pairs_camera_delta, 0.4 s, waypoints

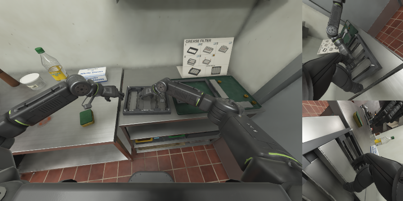R -29 -19 706, -2 30 95, -100 1 -3, 45, tips 12 10 104, 20 67 105, 5 68 105, -8 36 47, -18 35 42. L -200 -7 568, -9 34 94, -97 19 -16, 54, tips 12 -6 105, 20 -72 105, 5 -72 105, -9 -34 56, -18 -33 50. Base. Head 0 50. Camera 572, 0 -63 -77

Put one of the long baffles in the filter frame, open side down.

R: position x=+0 y=+2 z=+4 rotation rx=-1.1 ry=+0.0 rz=-0.1 grip=+7 thumb thumb_x=+0 thumb_y=-4 thumb_z=+0 index index_x=+0 index_y=+3 index_z=+0 middle middle_x=+0 middle_y=+4 middle_z=+0 ring ring_x=+0 ring_y=+0 ring_z=+0 little little_x=+0 little_y=+0 little_z=+0 | L: position x=+0 y=+0 z=+0 grip=-1 thumb thumb_x=+0 thumb_y=+0 thumb_z=+0 index index_x=+0 index_y=+0 index_z=+0 middle middle_x=+0 middle_y=-1 middle_z=+0 ring ring_x=+0 ring_y=+0 ring_z=-1 little little_x=+0 little_y=+0 little_z=+0 | base forward=+0 left=+0 turn_left=+0.0
